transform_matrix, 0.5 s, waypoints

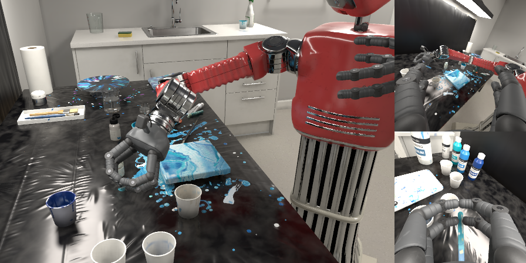R 751 -330 165, 82 -6 -57, 9 -97 24, 0, tips 18 -8 130, 18 5 130, -18 11 130, -18 -11 131. L 473 35 401, -7 -98 -16, -97 2 25, 126, tips 18 74 147, 18 -74 147, -18 -74 147, -18 74 147. Camera 1158 91 560, -78 -45 -43, -50 86 0
right matrix: 0.564 0.087 0.821 0.751 0.243 -0.968 -0.065 -0.330 0.789 0.236 -0.567 0.165; gripper: 0.000; thumb: 0.018 -0.008 0.130; index: 0.018 0.005 0.130; middle: -0.018 0.011 0.130; ring: -0.018 -0.011 0.131
left matrix: 0.246 -0.967 -0.068 0.473 -0.174 0.025 -0.984 0.035 0.954 0.254 -0.162 0.401; gripper: 0.126; thumb: 0.018 0.074 0.147; index: 0.018 -0.074 0.147; middle: -0.018 -0.074 0.147; ring: -0.018 0.074 0.147

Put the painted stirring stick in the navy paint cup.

right matrix: 0.358 -0.168 0.918 0.810 0.053 -0.978 -0.200 -0.468 0.932 0.121 -0.342 0.196; thumb: 0.018 -0.007 0.129; index: 0.018 0.002 0.128; middle: -0.018 0.007 0.129; ring: -0.018 -0.007 0.129
left matrix: 0.244 -0.967 -0.068 0.473 -0.174 0.025 -0.984 0.035 0.954 0.252 -0.162 0.401
